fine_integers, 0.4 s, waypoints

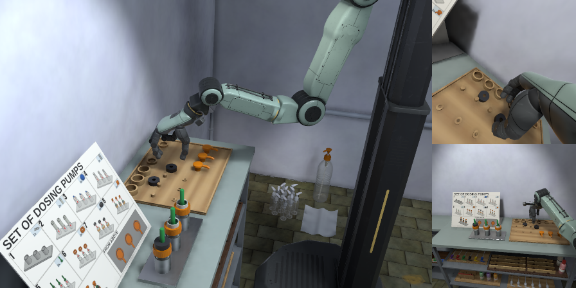R 607 195 94, 0 1 -100, 100 1 0, 61, tips 19 16 148, 31 96 150, 8 96 150, -13 48 80. Camera 267 1446 883, 13 -86 -50, -98 -17 4
60684,19485,9362,-22103,-22230,-76,6062,1915,1594,14842,3080,9557,14977,776,9574,15012,-1337,4831,7977

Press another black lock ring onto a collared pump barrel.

61475,15928,4650,-22865,-21542,-77,6043,1923,1574,14848,3061,9559,14976,772,9556,15008,-1338,4814,7906
